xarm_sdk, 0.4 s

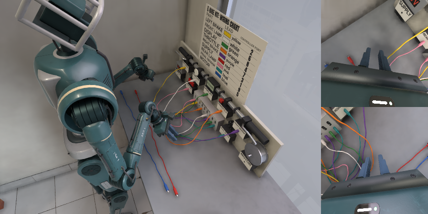R 380 -178 96, 51 -33 -79, -53 -85 1, 23. L 410 266 121, 44 38 -82, 65 -76 0, 24. Base. Camera 90 -741 908, 26 67 -70, 93 -36 0
right.set_servo_cartesian([380.0, -178.3, 96.0, 179.3, -37.9, -31.9])
right.set_gripper_position(180)
left.set_servo_cartesian([410.3, 266.5, 120.8, -179.7, -35.2, 40.4])
left.set_gripper_position(183)
base.move(0.0, 0.0, 0.0)

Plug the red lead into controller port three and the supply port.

right.set_servo_cartesian([359.3, -282.8, 90.4, 179.2, -37.6, -47.8])
left.set_servo_cartesian([372.2, 273.3, 94.8, -179.5, -35.2, 53.2])
left.set_gripper_position(175)
base.move(0.1, 0.0, 0.0)
